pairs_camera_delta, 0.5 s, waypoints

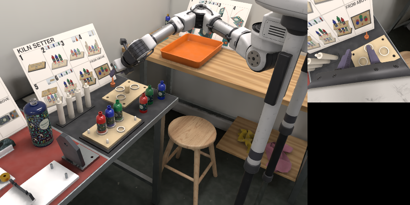R -166 -135 1299, -48 31 82, 74 -36 56, 46. Camera 1564, 3 -82 -57

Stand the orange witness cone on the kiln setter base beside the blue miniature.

position x=-25 y=-1 z=+90 rotation rx=-1.4 ry=+21.2 rz=+13.7
